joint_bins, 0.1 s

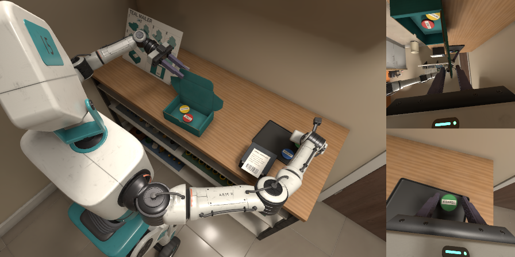R joints 83 52 -97 46 102 -44 -12, 692 -521 829, 57 2 -82, 4 -100 0, 72. L joints 78 40 -71 67 141 -68 109, 582 78 1025, 3 -94 -35, 100 4 -4, 34. Torso joints 303. Base. Camera -5 -419 1701, 44 34 -83, 59 -81 -2

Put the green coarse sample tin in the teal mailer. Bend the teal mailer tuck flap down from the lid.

128 128 128 128 128 128 128 80 128 128 128 128 128 128 128 0 128 128 128 128
